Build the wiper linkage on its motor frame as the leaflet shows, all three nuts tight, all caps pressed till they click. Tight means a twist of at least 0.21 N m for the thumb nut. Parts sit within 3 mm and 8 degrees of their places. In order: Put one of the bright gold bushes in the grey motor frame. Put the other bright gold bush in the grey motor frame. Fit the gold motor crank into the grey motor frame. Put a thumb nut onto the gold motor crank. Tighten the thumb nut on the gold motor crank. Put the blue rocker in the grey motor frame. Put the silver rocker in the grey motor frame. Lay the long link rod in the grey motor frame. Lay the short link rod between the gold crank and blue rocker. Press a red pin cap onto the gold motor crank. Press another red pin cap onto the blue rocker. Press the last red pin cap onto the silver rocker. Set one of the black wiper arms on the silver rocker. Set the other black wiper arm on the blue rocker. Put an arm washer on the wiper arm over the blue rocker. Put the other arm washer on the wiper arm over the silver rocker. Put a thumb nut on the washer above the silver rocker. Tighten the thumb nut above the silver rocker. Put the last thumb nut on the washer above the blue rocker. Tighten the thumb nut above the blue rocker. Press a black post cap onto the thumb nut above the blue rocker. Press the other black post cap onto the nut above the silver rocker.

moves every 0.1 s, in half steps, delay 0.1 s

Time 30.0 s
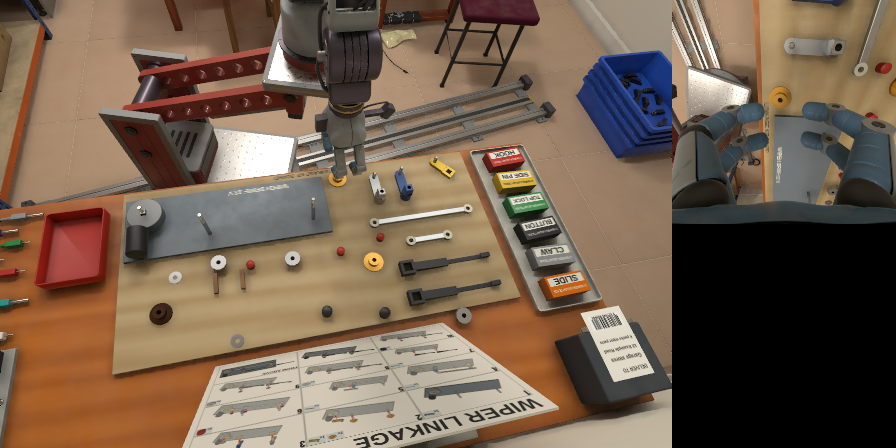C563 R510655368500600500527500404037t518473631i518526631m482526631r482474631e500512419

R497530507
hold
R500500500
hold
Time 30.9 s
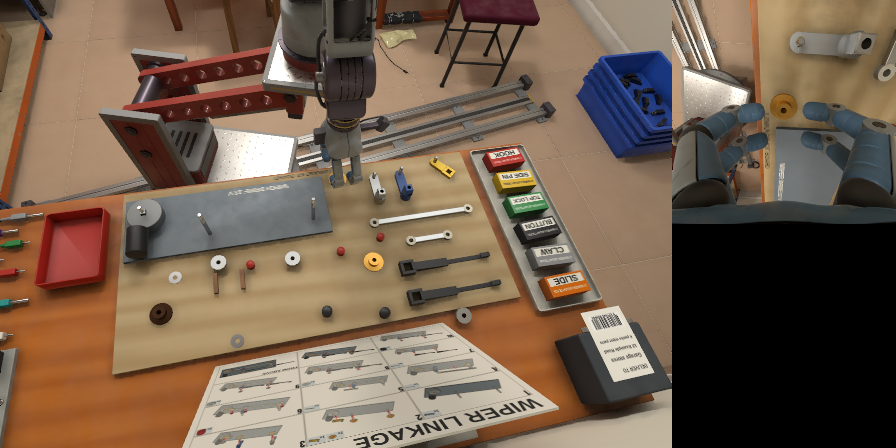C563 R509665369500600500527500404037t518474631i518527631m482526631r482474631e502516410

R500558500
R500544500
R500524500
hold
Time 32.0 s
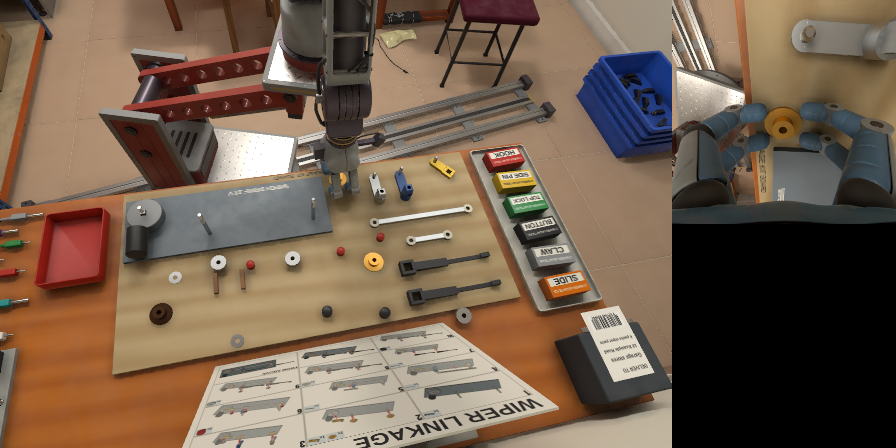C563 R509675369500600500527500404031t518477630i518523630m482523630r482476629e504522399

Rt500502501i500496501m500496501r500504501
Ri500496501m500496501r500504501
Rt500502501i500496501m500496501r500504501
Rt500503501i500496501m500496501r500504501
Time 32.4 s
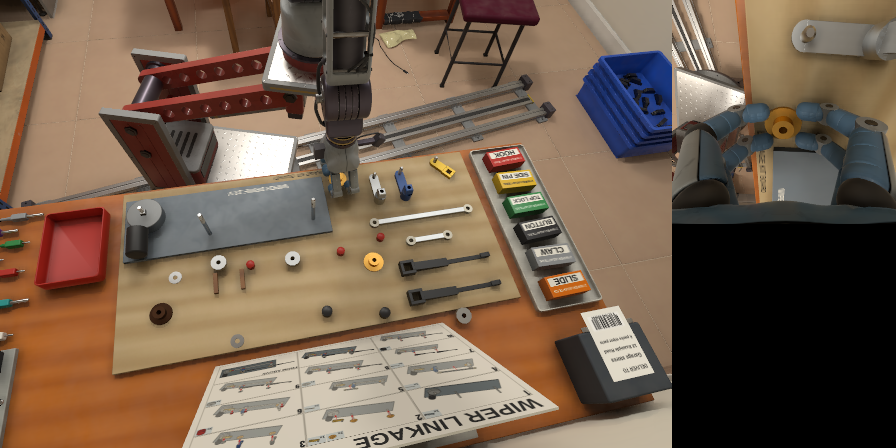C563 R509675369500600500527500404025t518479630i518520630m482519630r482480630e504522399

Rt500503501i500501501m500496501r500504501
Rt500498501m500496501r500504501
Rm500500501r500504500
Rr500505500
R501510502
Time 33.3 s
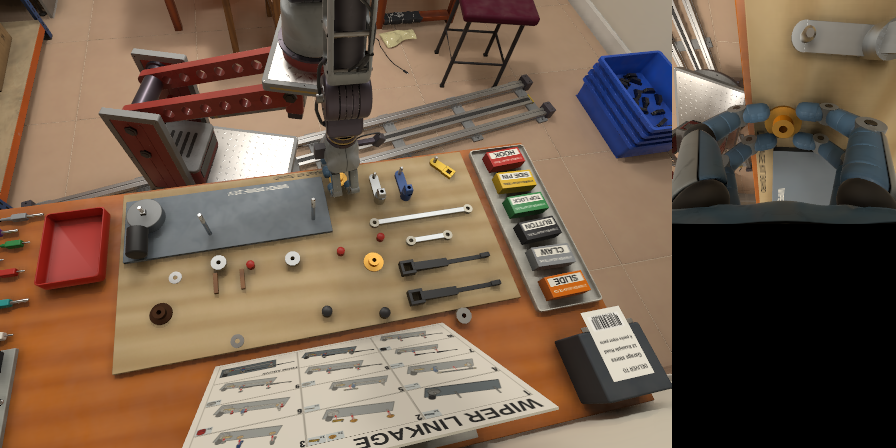C563 R509675369500600499527499404025t518479630i518520630m482517630r482484630e504522399

Rr500504501
Rr500504501
hold
Rr500505501
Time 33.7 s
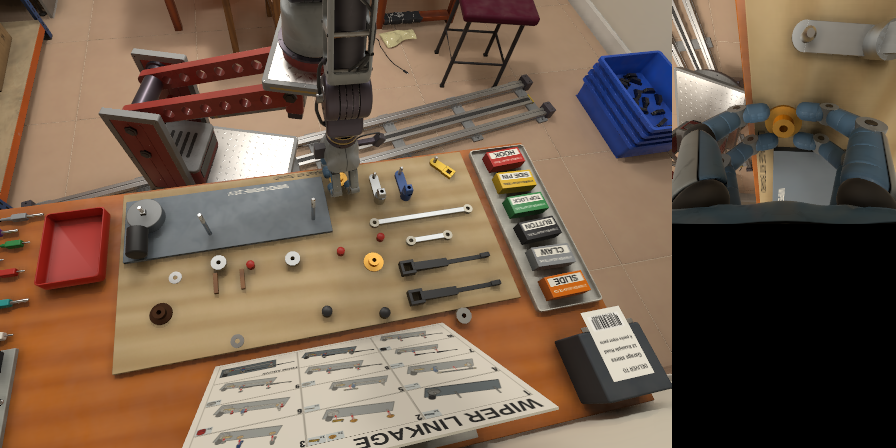C563 R509675369500600500527500404025t518479630i518520630m482518630r482486630e504522399

hold
hold
Rr500505501
hold
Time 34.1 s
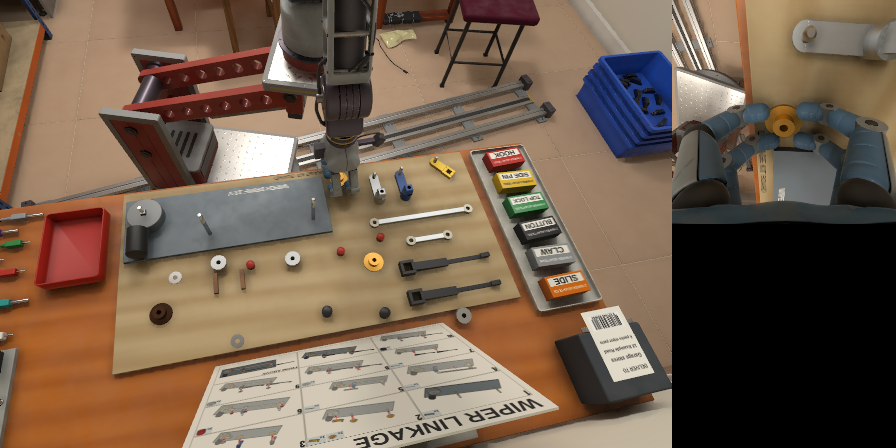C563 R509675369500600500527500404026t518479630i518520630m482518630r482487630e504522399

hold
Ri500500501r500505501
hold
hold
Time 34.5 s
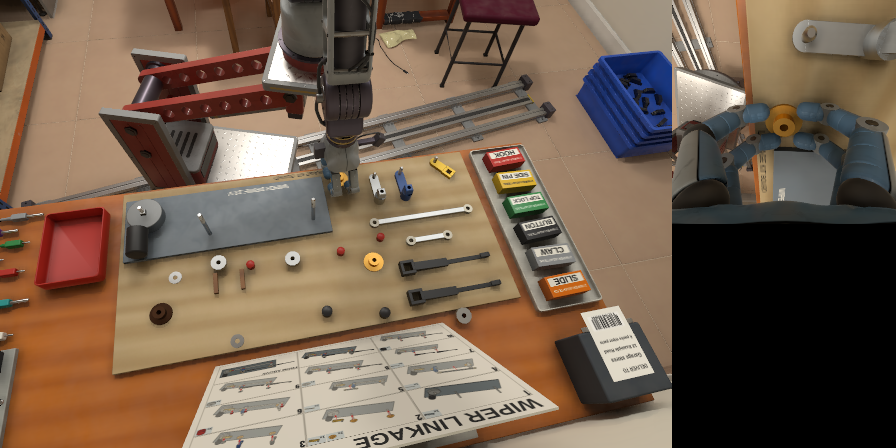C563 R509675369500600500527500404026t518479630i518521630m482518630r482489630e504522399

Rr500505501
hold
hold
Rr500505500
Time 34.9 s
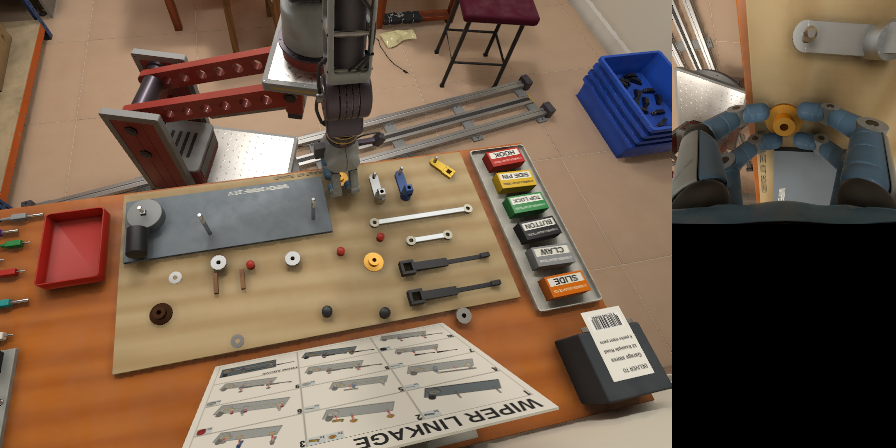C563 R509675369500600500527500404027t518479630i518521630m482518630r482490630e504522399

hold
hold
Rt500504500i500497499m500498499r500502499
Rt500506499i500494498m500494498r500505498
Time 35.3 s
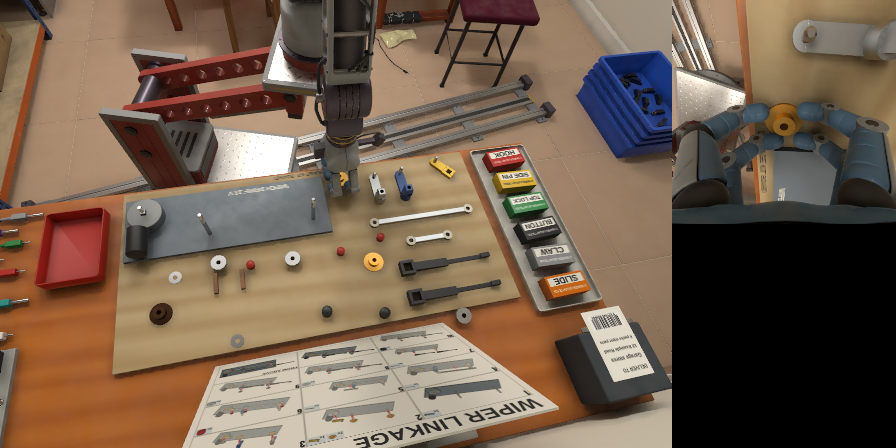C563 R509675369500600499527499404027t518478630i518521630m482518630r482492630e504522399

Rt500507498i500491497m500492497r500507496
R502502499
R502492499501500502500
R500478497
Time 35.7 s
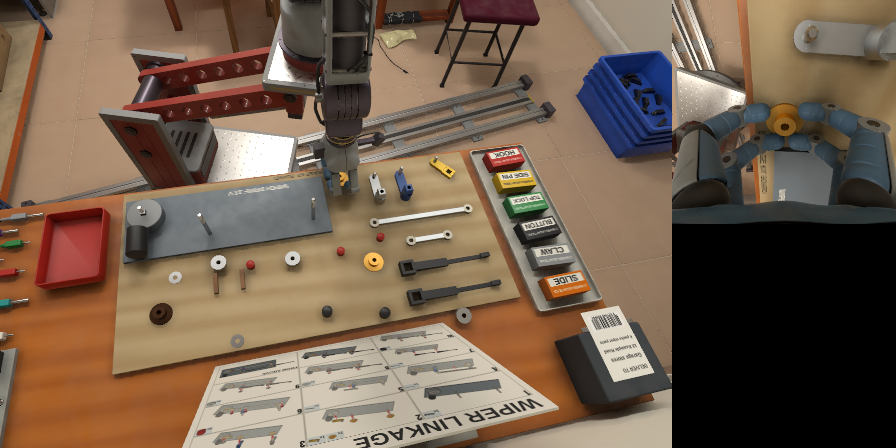C563 R509675369501600500527500404027t518480630i518522630m482511628r482493629e504522399

R497462495
R486440480500498500500i500489495r500504499
R477422460500496500500
R465416439500496500500
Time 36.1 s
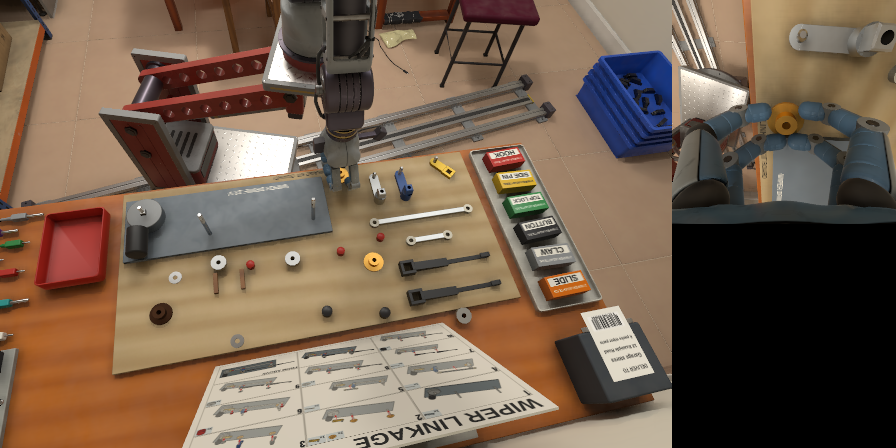C563 R508667367500600500528500404026t518481630i518523631m482511628r482495629e502518405

R456424426500494500500
R447444413500494500500
R445464407500492500500
R452480417
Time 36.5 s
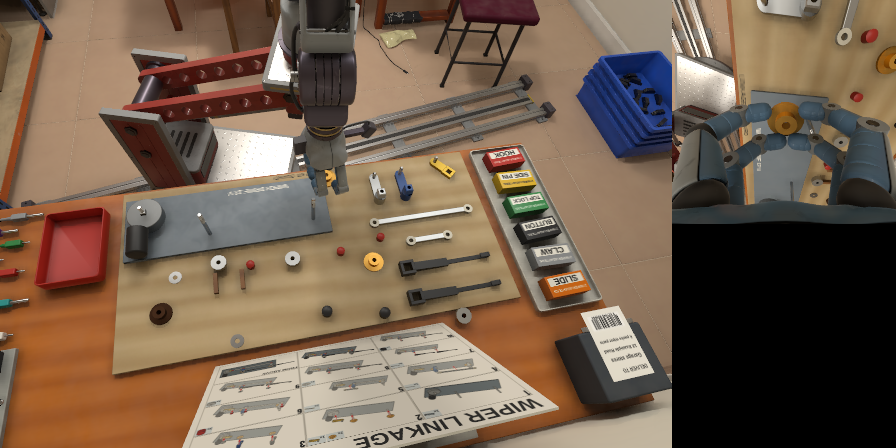C563 R500652352500600500532500405026t518481631i518523631m482511628r482495629e496515411

R463488436498494501500i500489494r500502499
R478496464
R491498487
hold
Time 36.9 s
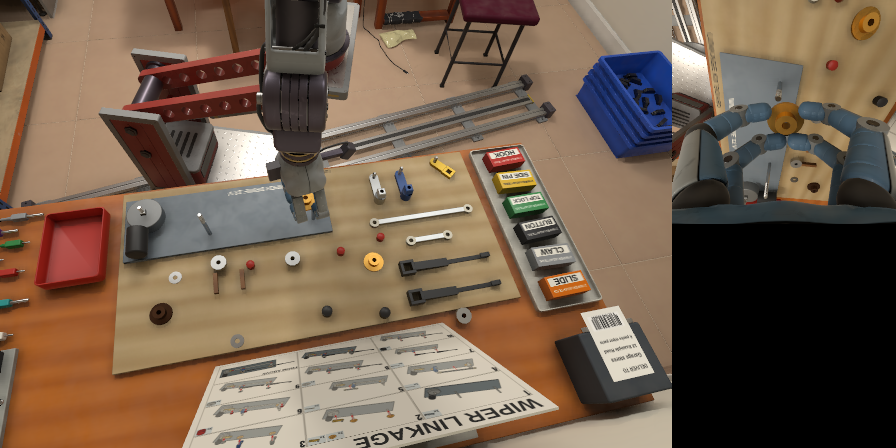C563 R491649339500600500536500407026t518481631i518523631m482511628r482495629e493518405

hold
R514504512
R523508523501502502500
R523510523
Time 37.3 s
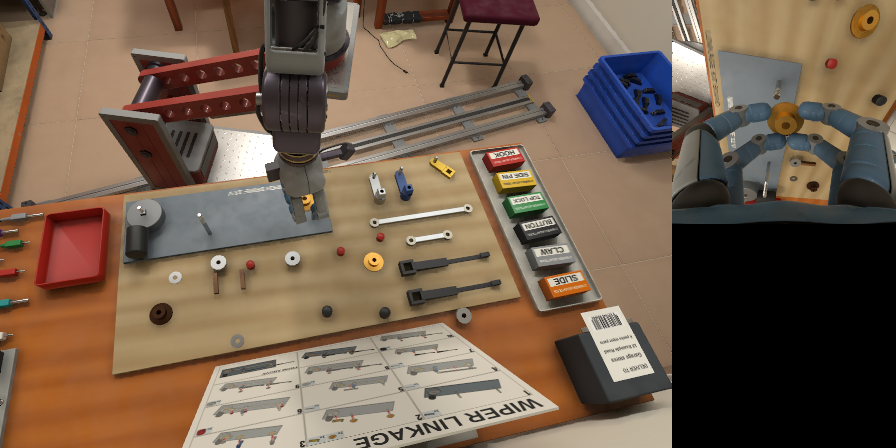C563 R492649339500600500536500407026t518481631i518523631m482511628r482495629e493518405

R514514512
R506518505
R502520503t500506496r500501500
R501514502
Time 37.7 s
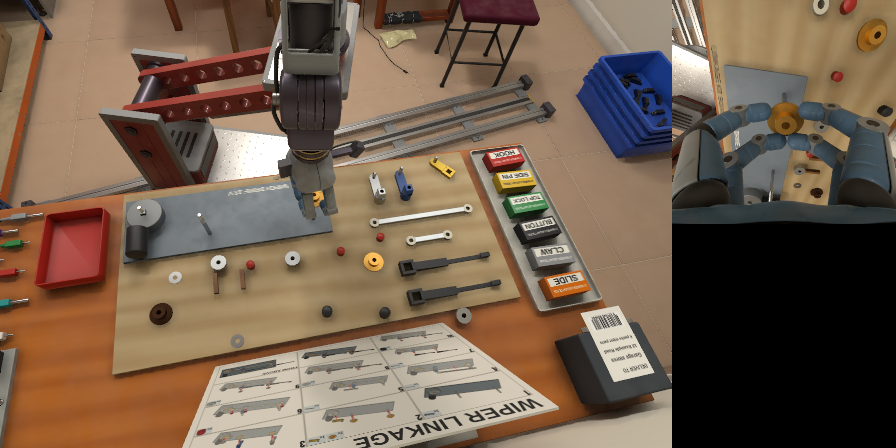C563 R496652343499600500535500406026t519481631i518522631m482511628r482495629e495518405

R500506500
hold
hold
R500516500
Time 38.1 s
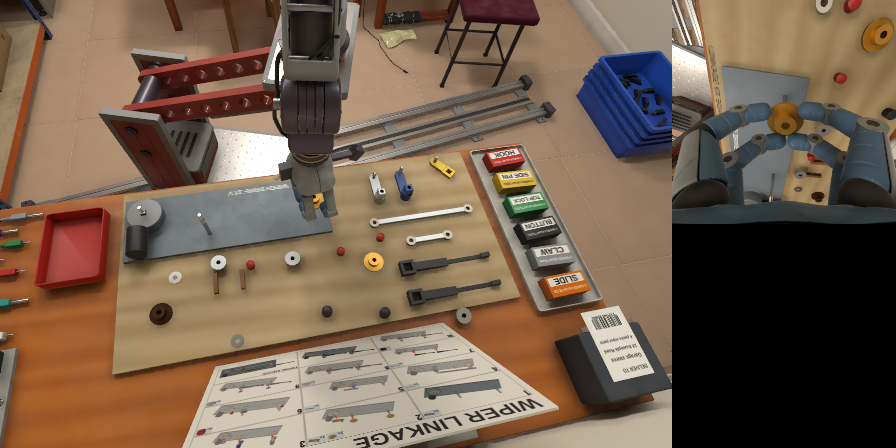C563 R496654343499600500535500406026t519480631i518522631m482511628r482494630e495519404

R500532500
R500548500
R500556500
R500560500t500509496i500485493m500497499r500504500
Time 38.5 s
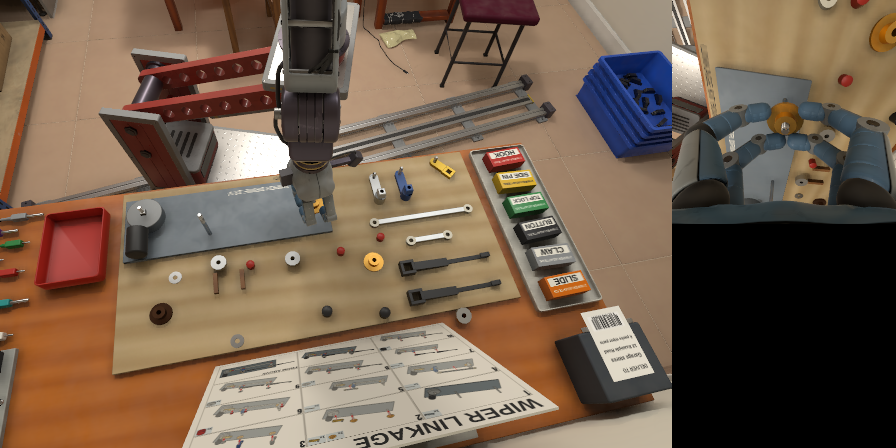C563 R496660343499600500535500406026t519480630i518522631m482511628r482494630e495521399

R500554500i500487495
R500542500
R500528500
R500514500
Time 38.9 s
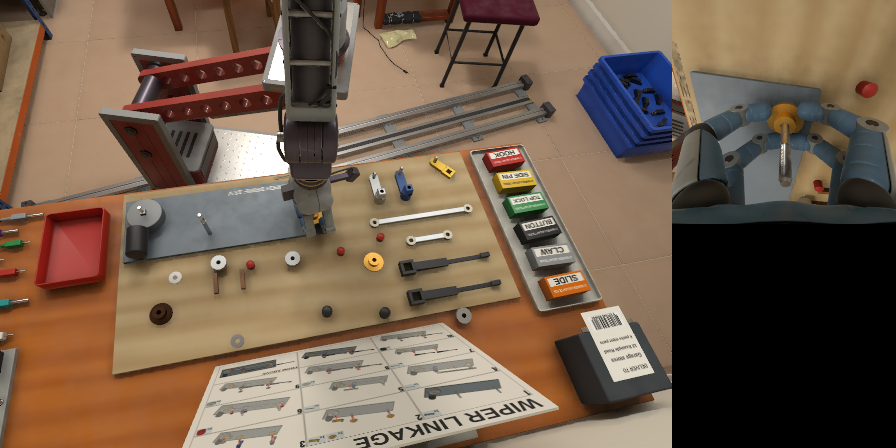C563 R495671343499600500535501406025t519481631i518521630m482511628r482495631e495527391

hold
hold
Rt500504498i500493497m500498499r500502499
Rt500500501i500499500m500499500r500501500
Rt500499500i500501500m500501500r500499500
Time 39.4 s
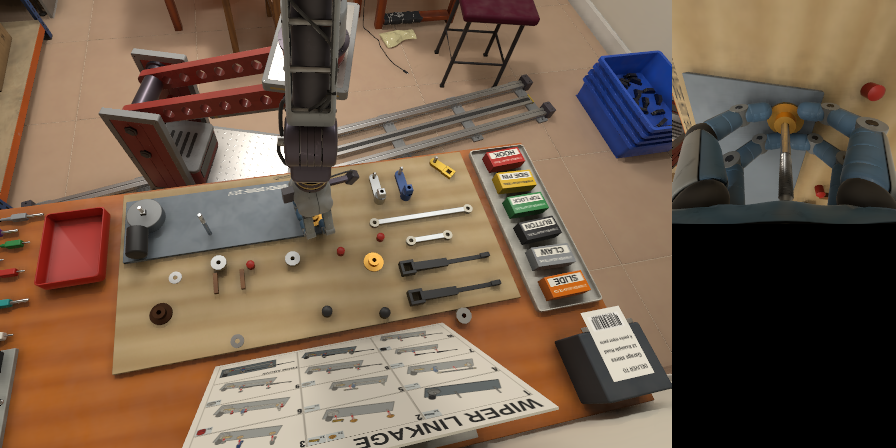C563 R495672343499600500535500406025t519481631i518521630m482511628r482495631e495528390

Rt500499500
Rt500498500i500501500m500502500r500498500
Rt500498500i500502500m500502500r500497500
R500502500t500494500i500506500m500506500r500493500
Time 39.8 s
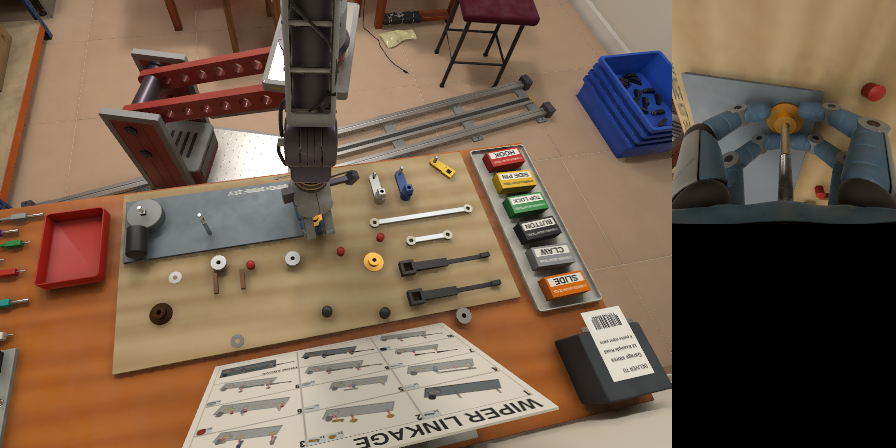C563 R495673343499600500535500406027t519480631i518522631m482512628r482495630e495528390

Rt500492501i500509500m500509501r500487500
Ri500509500m500509502r500487500
Ri500507500r500488500
Ri500505500
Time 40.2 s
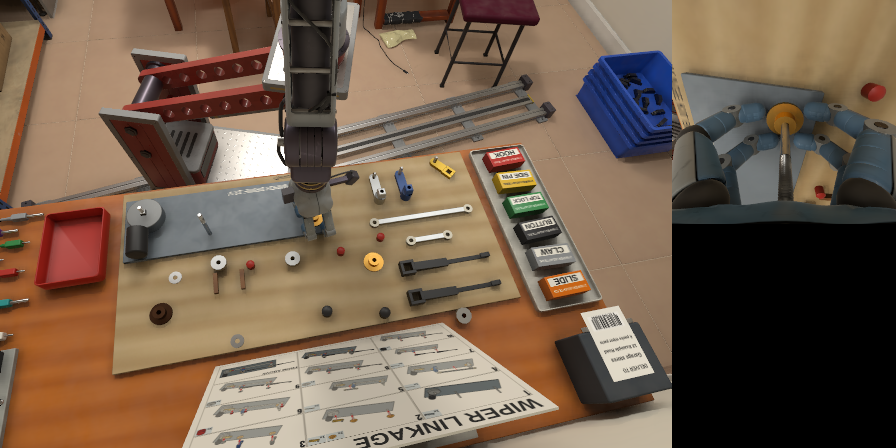C563 R495673343500600500535500406039t519474630i518529630m482519629r482484630e495528390

Rt500495500i500497500
Rt500499500
Rt500504500
Rt500507500i500496500
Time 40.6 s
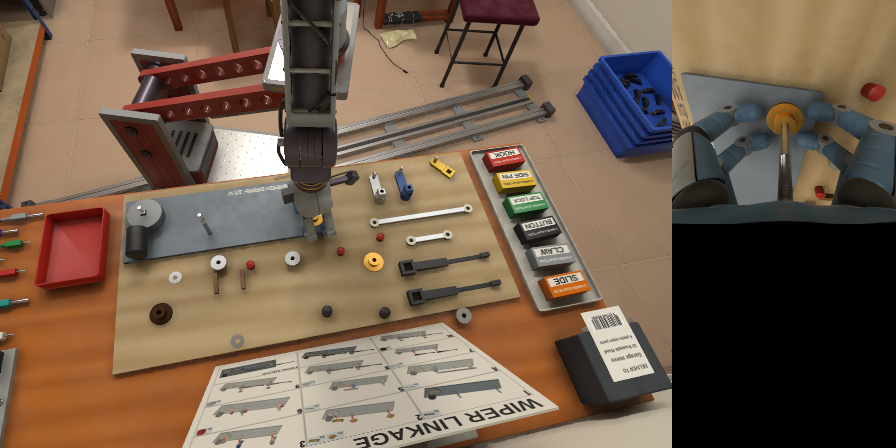C563 R495673343500600500535500406044t519470630i518530630m482522630r482477630e495528390

Ri500496500m500501500
Ri500496500
Rt500499500i500500501m500499500r500501500
Rt500501499i500497499m500496499r500504499
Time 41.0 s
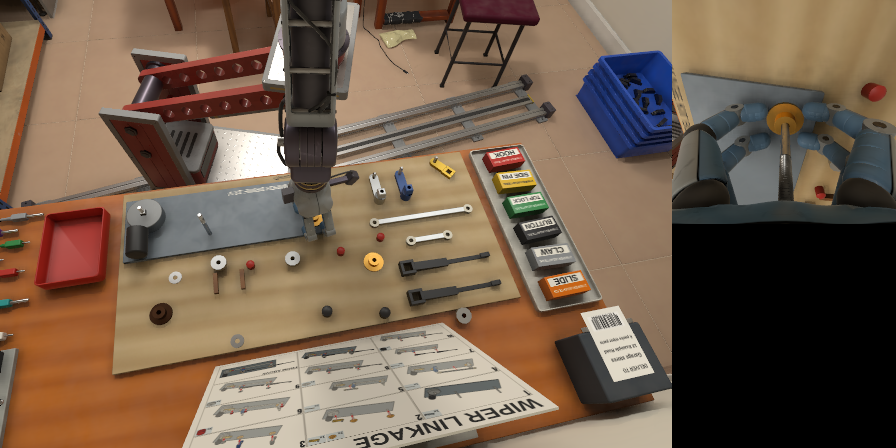C563 R495673343500600500535500406033t519477630i518526630m482522630r482477630e495528390

Rt500503498i500494498m500493497r500508497
Rt500505498i500492497m500492497r500509497
Rt500499501i500500501m500504501r500497501
R500486500i500501502
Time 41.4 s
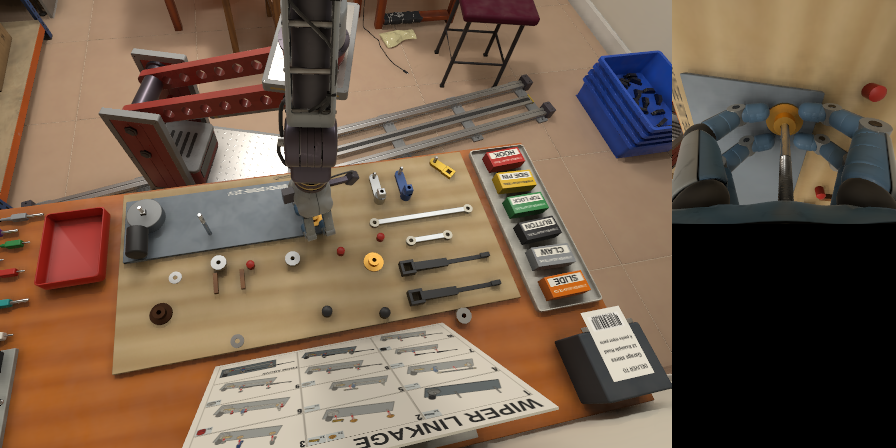C563 R495673343499600500535500406027t519479629i518522629m482517628r482483628e495528390

R500464500t500498502
R500432500
R502404499
R518404487500498500500
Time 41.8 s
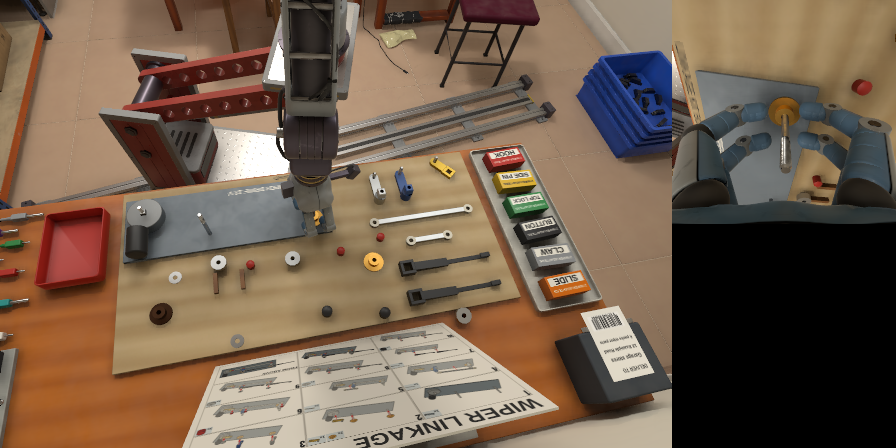C563 R495666343499600500535500406031t519477631i518523631m482523630r482478630e495524395

R546430465502494499500
R574470446502490499500
R589504435500490500500
R592528433500490500500
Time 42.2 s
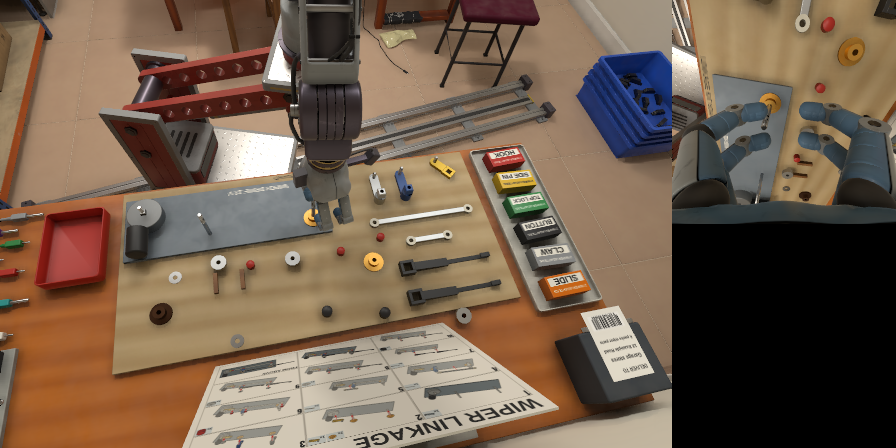C563 R504651336500600500538500408031t519477631i518523631m482523630r482477630e498520402

R591540434500490500500
R579540442499490498500
R563534454499492498500
R538520471
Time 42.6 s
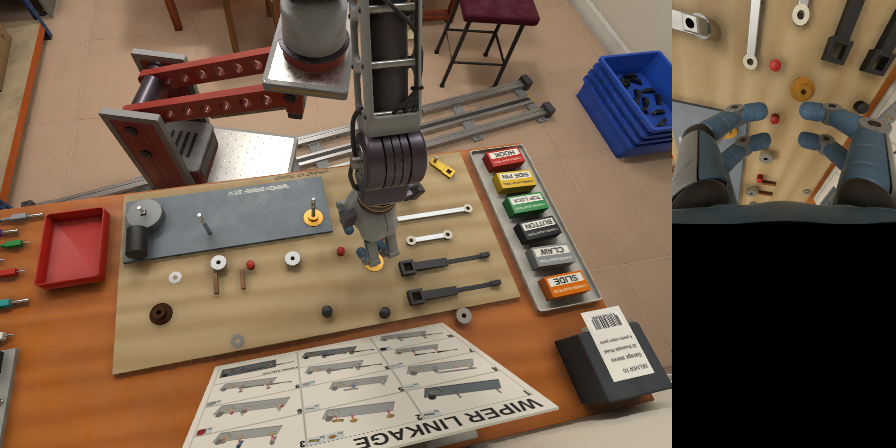C563 R522658323499600501545501411031t519477631i518523631m482523630r482477630e508530390

R518510487
hold
hold
R500498500500498500500
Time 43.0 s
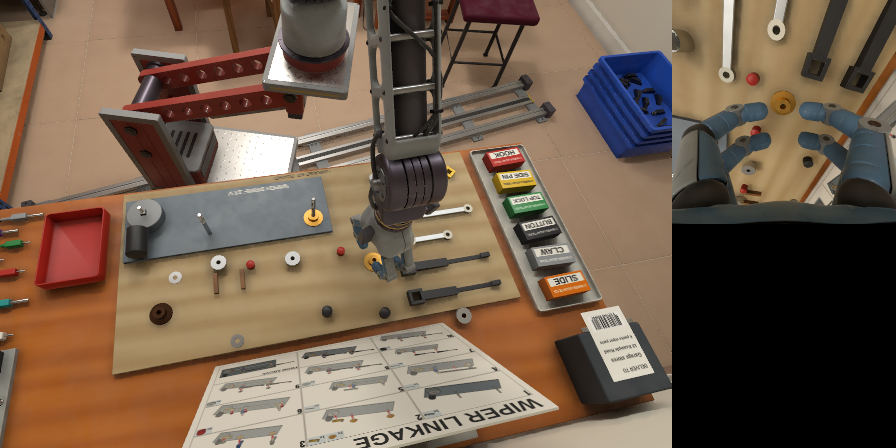C563 R528661319500600500547500412031t519477631i518523631m482523630r482477630e511533386

hold
R500500500
R498504501t500497500i500503500m500503501r500497501
R498512501r500496501
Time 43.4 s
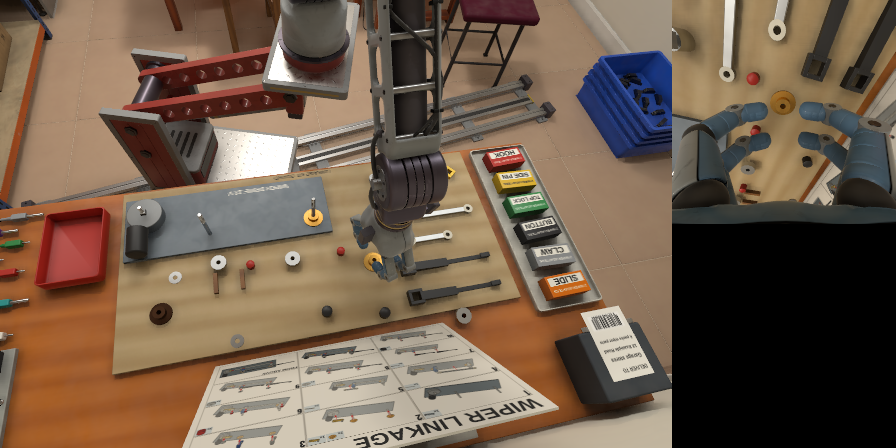C563 R528660319500600500547500412031t519477631i518523631m482523630r482477630e511533386

R500518500i500503500m500503500
R500520500r500498500
R500536500
R498568501
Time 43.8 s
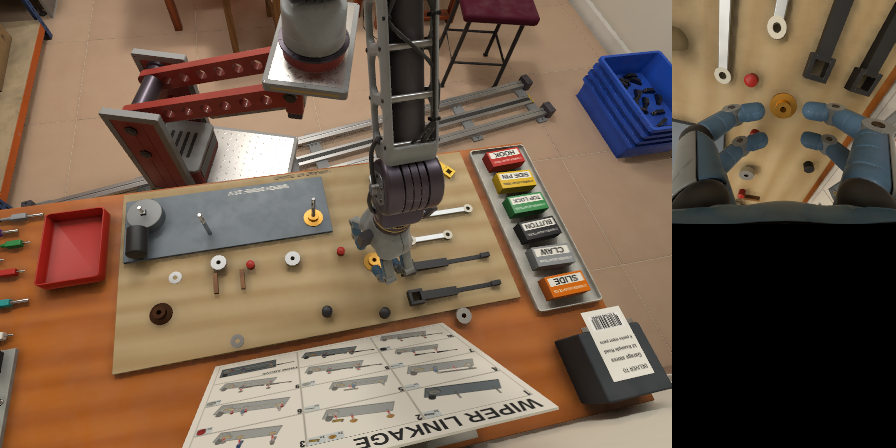C563 R527664319500600500547500412037t519474631i518526631m482526630r482474631e511534385

R500572503
R500542503
hold
Rt500499500
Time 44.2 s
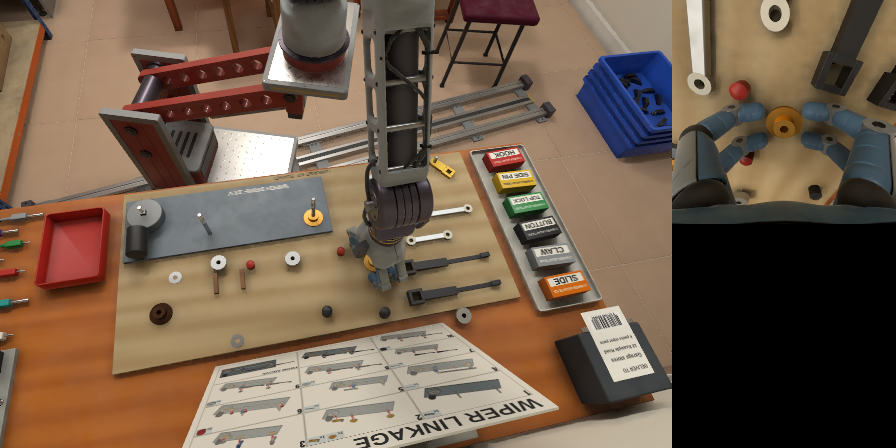C563 R527675320500600500547500412037t519474631i518526630m482526630r482474631e513540380

hold
Rt500504500i500497500m500497500r500503500
Rt500505500i500495500m500495500r500505500
hold
Rt500503500i500495500m500495500r500505500
Ri500496500m500496500r500505500
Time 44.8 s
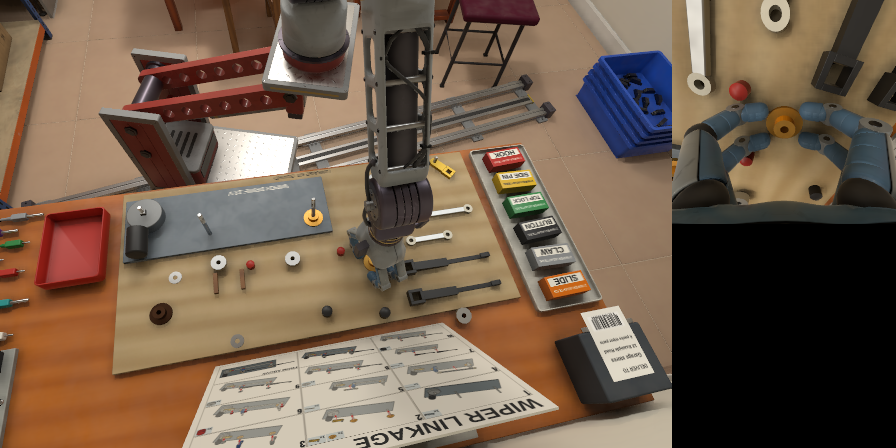C563 R527675320500600500547500412029t519478630i518523630m482523630r482477630e513540380

Ri500496500m500496500r500505500
Rt500502500i500496500m500496500r500505500
Rt500503501i500496501m500496501r500504501
Rt500504500i500501500m500496500r500499500
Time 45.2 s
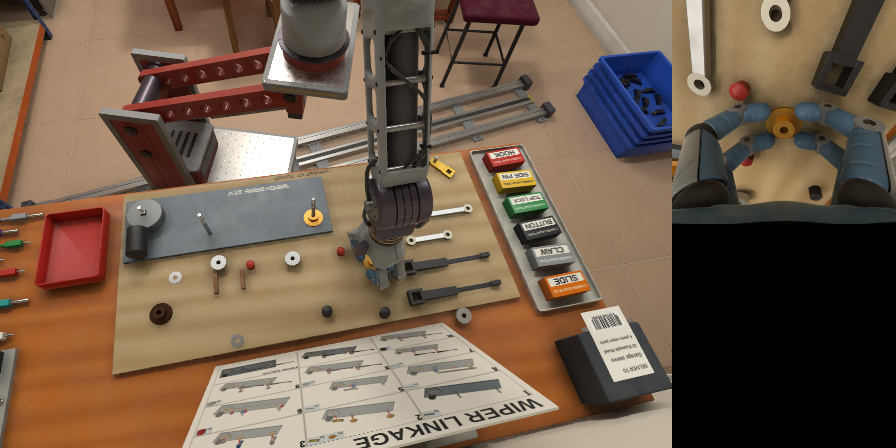C563 R527675320500600500547500412023t519480630i518519630m482518630r482482630e513540380

Rt500504500i500501500m500495500
Rt500500499i500497499m500498499r500503499
Rt500502498i500494498m500495497r500506498
Rt500505497i500491496m500492495r500509496
Rm500492496r500510496
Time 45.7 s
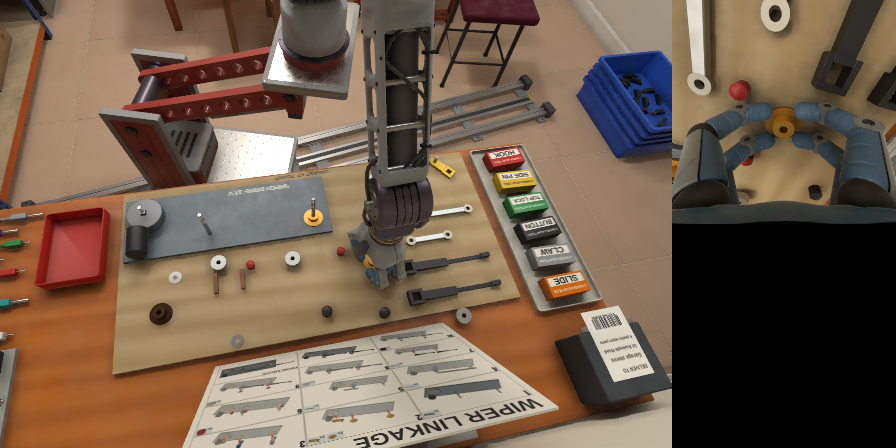C563 R527675320500600500547500412021t519481630i518518630m482516630r482482631e513540380

R500496500
R500486500
R490472500
R470458502500502500500i500491496
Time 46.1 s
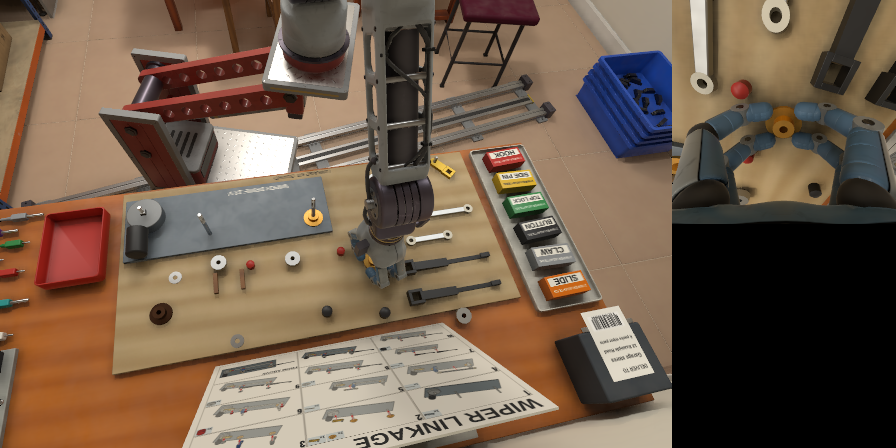C563 R527673320500600500547500412021t519482630i518518630m482516630r482482631e513540380

R439456506500504500500
R406460509500504500500
R386468511500504500500
R380472513500506500500
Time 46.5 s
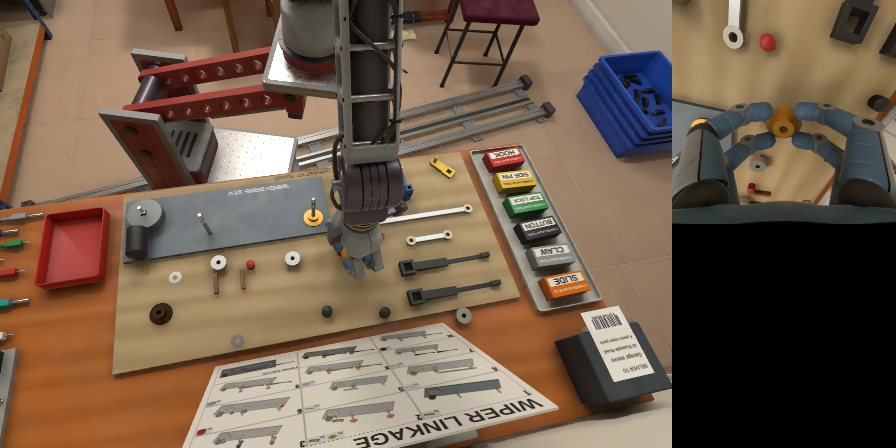C563 R512665321500600500545500411021t519482630i518518630m482516630r482482631e505534385

R378474514500506500500
R377474513
R377472513501504502500
R377472513501506502500
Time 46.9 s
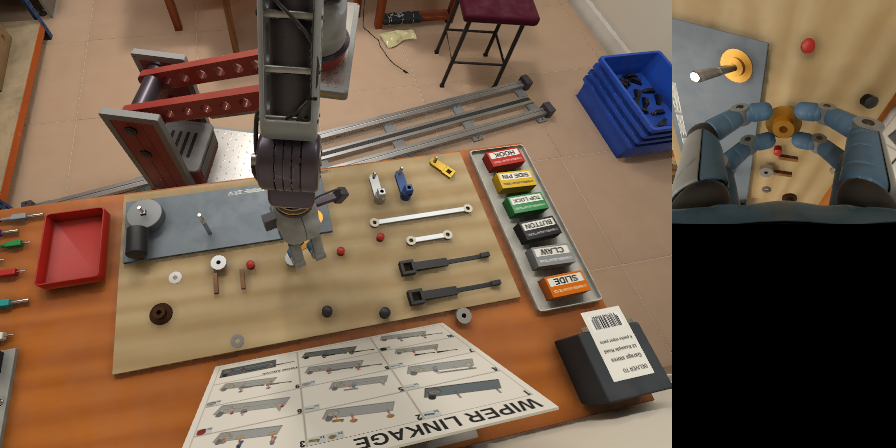C563 R487659324501600500542500409021t519482630i518518630m482516630r482482631e492529389

R377474513500506500500
R379474511500506500500
R379474511501506502500
R380472513
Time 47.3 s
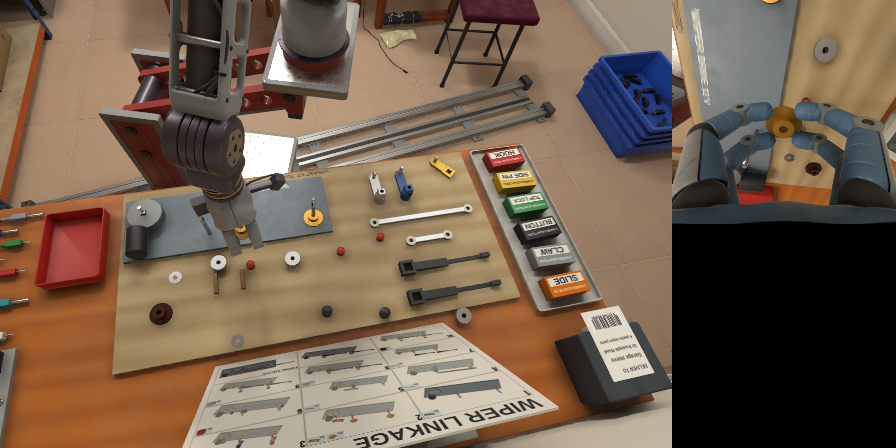C563 R462654326501600500538499408021t519482630i518518630m482516630r482482631e479527393

R392476512501504502500
R414480509
R445490505
R475496503
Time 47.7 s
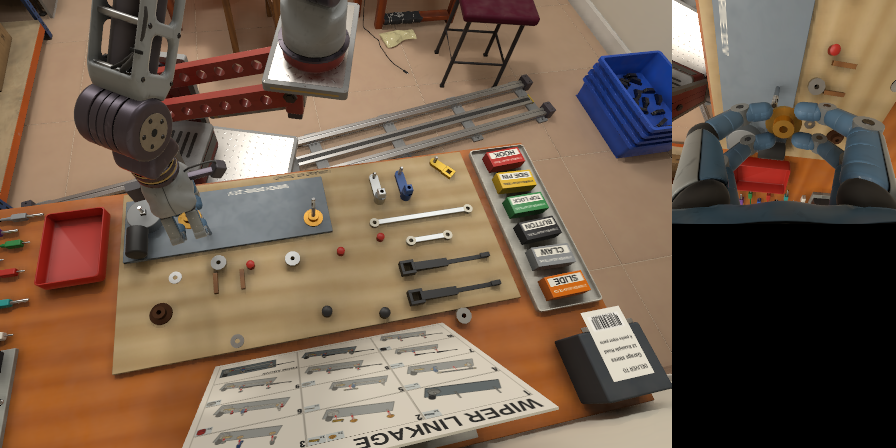C563 R441649329501600500536500407021t519482630i518518630m482516630r482482631e469527396

R496498501498502501500
hold
Rr500510495
R507502503
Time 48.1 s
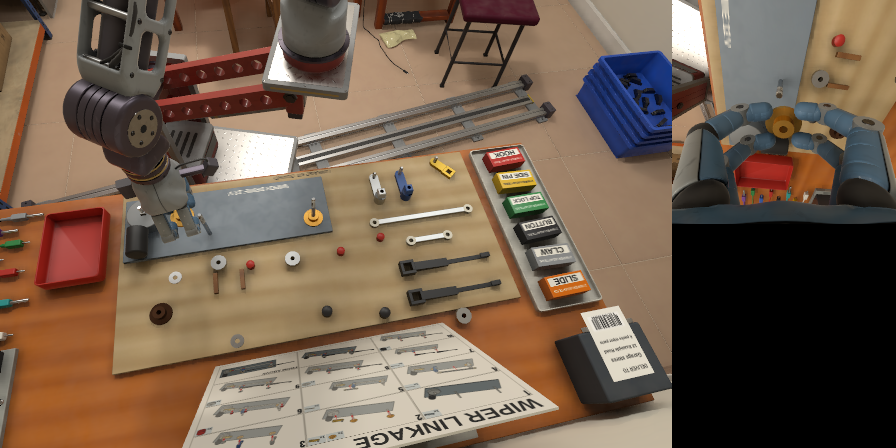C563 R440649329500600500535500406021t519482630i518518630m482516630r482482631e468527397

R519504509
R528504515
R526506516
R518510512
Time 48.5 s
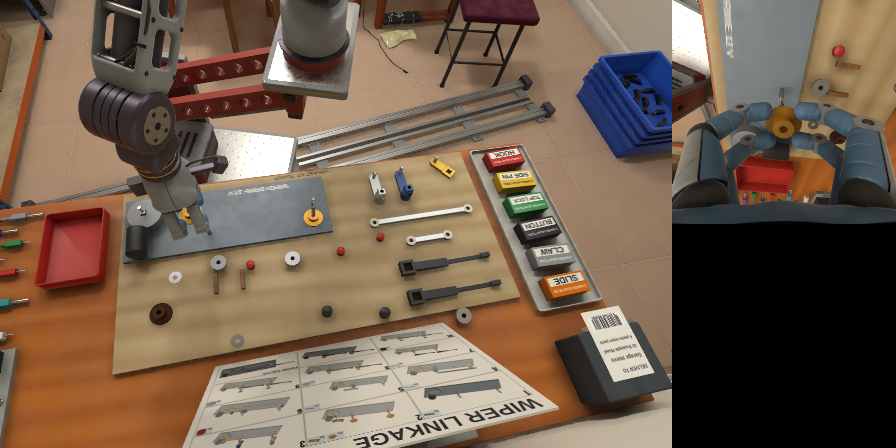C563 R443650331500600500535500406021t519482630i518518630m482516630r482482631e470526398

R511514505
R504516502
R501518502
R501514502
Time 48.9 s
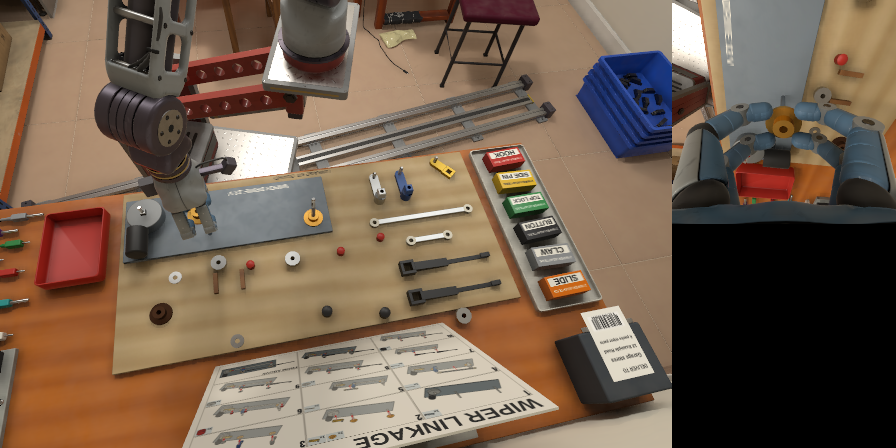C563 R445653332500600500535500406021t519482630i518518630m482516630r482482631e471526398

hold
hold
hold
R500516500
R500534500t499504498m500493497r500510494
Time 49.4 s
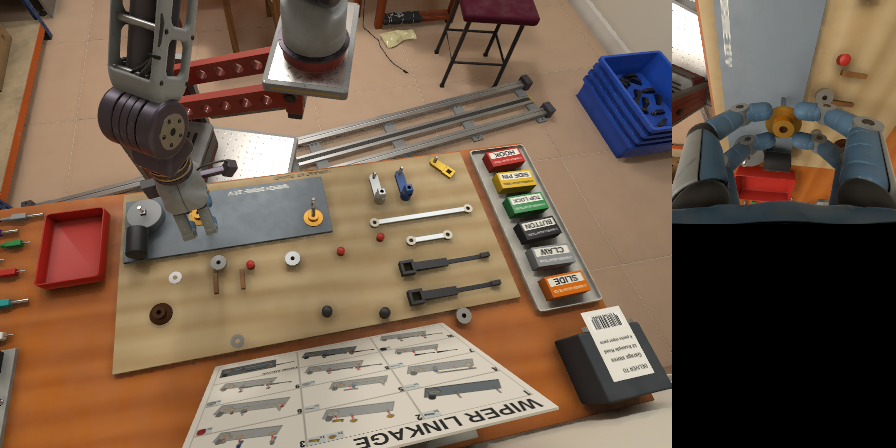C563 R445654332500600500535500406021t519482630i518518630m482516630r482482631e470526397

R500550500
R500556500
R500558500i500492497
R500554500
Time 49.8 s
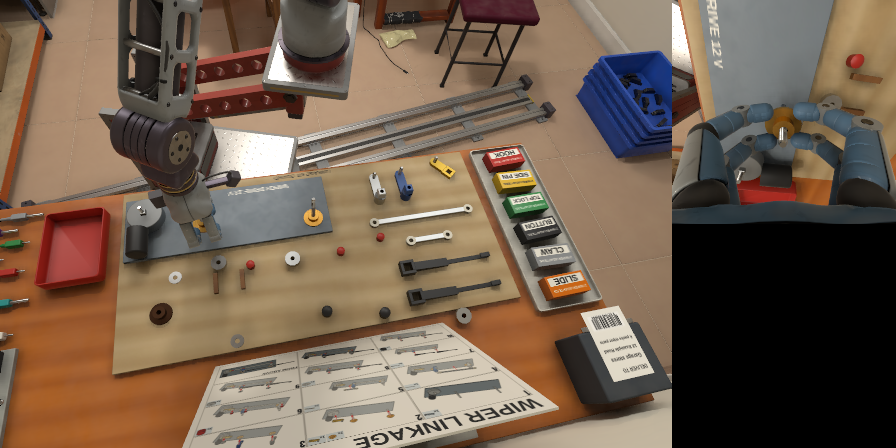C563 R445663332500600500535500406019t518483630i518517630m482515630r482484629e468530392

R502542499
R502528499r500508496
R500514500
hold
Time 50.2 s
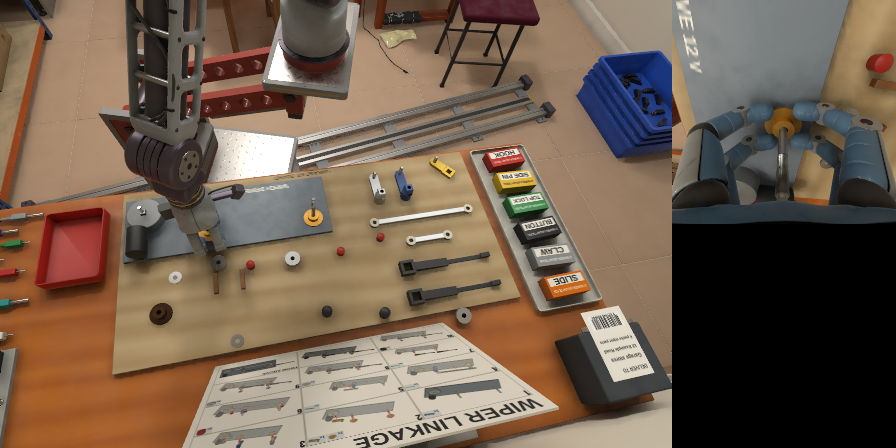C563 R445672332500600500535500406019t518482630i518517630m482515630r482484629e466535387

hold
hold
R502500499t500502499i500496498m500497499r500504498
Rt500500499i500499500m500499500r500501500
Rt500499500i500501500m500501500r500499500
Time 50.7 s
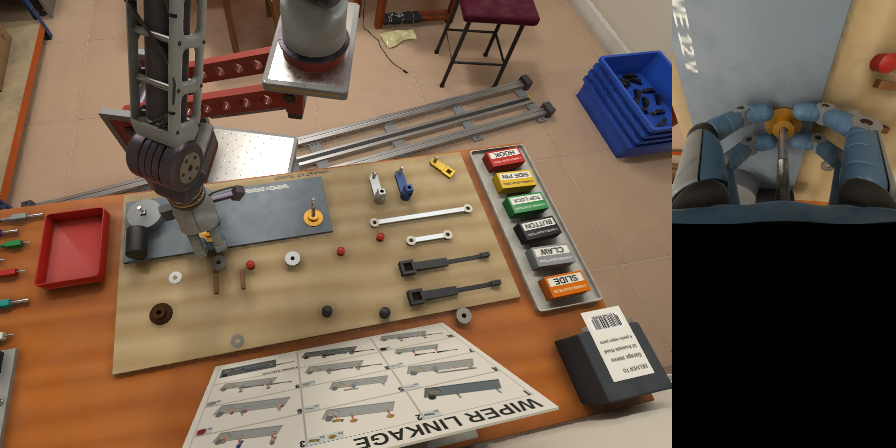C563 R445673332500600500535500406019t518482630i518517630m482514630r482484629e466536387

Rt500499500
R500500500t500499500i500502500m500502500r500499500
Rt500498500i500502500m500502500r500499500
Rt500494501i500505500m500506500r500495500
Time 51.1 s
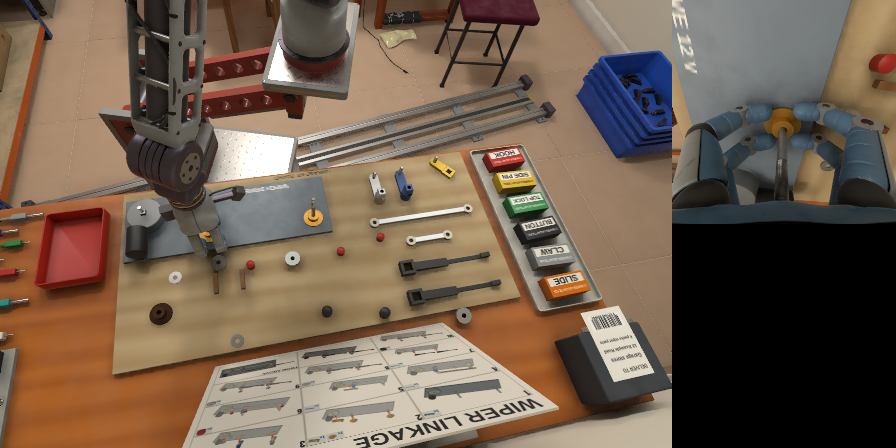C563 R445673332500600500535500406021t518481630i518518630m482515630r482483630e466536387

Rt500491501i500507500m500509500r500491500
Rt500492501r500490500
Rt500494501r500495500
Rr500500501
